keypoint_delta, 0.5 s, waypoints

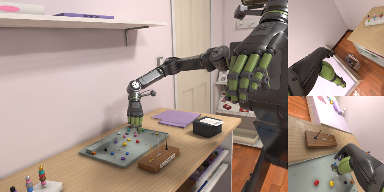R -55 404 1039, -8 99 -8, 14 -7 -99, 9, tips 15 30 124, 16 65 125, 7 43 74, -10 40 66, -21 39 59. L 212 108 459, 0 100 0, 85 0 53, 96, tips 15 12 123, 21 -106 124, 4 -106 125, -13 -107 122, -28 -104 102. Base. Camera 511, -2 22 97, 100 7 0

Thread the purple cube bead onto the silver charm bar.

R435522531500498525468500529t500500500i500499500m500500500r500500500l500500500 L500500500500500501500500501
